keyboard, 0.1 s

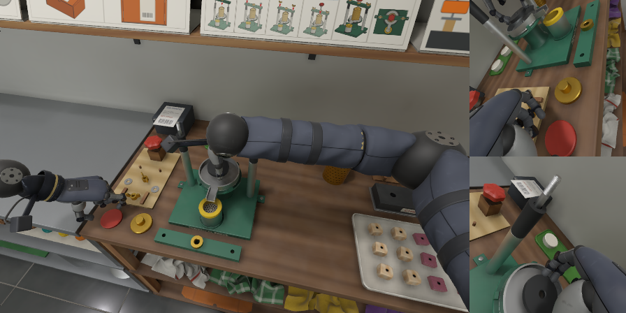R -43 444 389, 0 100 1, -14 -1 99, 53, tips 16 11 124, 24 78 125, 6 78 125, -10 41 59, -22 41 53. L -340 537 299, -1 100 0, -88 -1 -47, 35, tips 15 -12 112, 15 -82 113, 6 -44 74, -10 -41 66, -21 -40 59. Base. Camera 571, 0 73 69, 100 0 0

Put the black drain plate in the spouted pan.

R> f6 w1 l1 x14 L> x1
